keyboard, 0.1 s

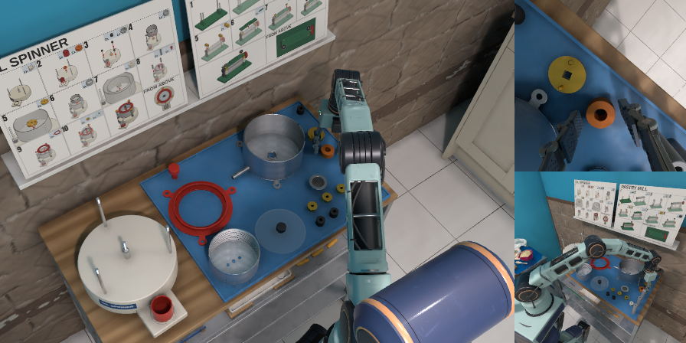R 304 1406 1086, 0 100 -1, 100 0 0, 58. Base. Camera 1445, 5 82 57, 100 -6 0

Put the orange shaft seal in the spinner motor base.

> f2
